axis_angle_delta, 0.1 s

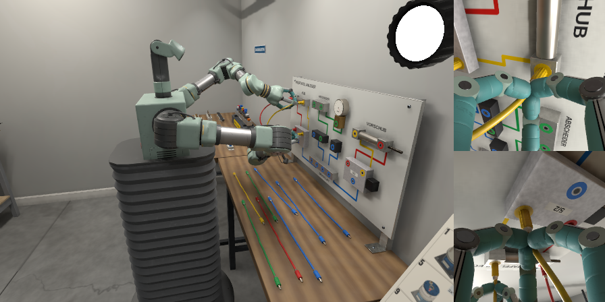R 618 74 225, 92 32 24, -33 94 -2, 0, tips 0 -8 135, 8 2 132, -7 2 132. L 619 89 374, 92 -2 -40, 36 48 80, 0, tips 0 8 135, 7 -3 132, -8 -3 132. Base. Camera 87 -1056 610, 16 92 -35, 98 -18 -4

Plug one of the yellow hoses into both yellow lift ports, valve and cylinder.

right position: -0.2 -0.1 -0.1; rotation: 0.03 0.38 -0.93 0.1; gripper: 2.4; thumb: 0.0 2.2 -2.2; index: -2.8 -1.4 -2.8; middle: 2.8 -1.4 -2.9
left position: -0.1 0.0 0.0; rotation: 0.13 0.99 0.10 0.2; gripper: 2.2; thumb: 0.0 -2.1 -2.2; index: -2.7 1.4 -2.7; middle: 2.7 1.3 -2.7
base: 0.0 0.0 0.0
